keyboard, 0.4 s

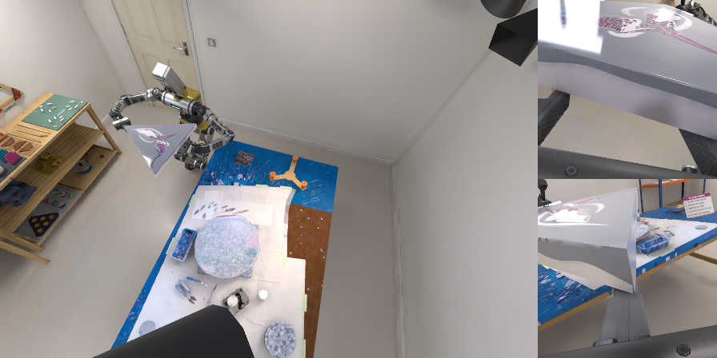R -938 1369 1275, 67 15 -72, -72 -8 -69, 0. L -548 1371 1137, -96 23 14, 15 7 99, 110. Base. Camera 2489, 6 83 55, 100 -7 0

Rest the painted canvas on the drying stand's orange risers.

B -82 0 0.0
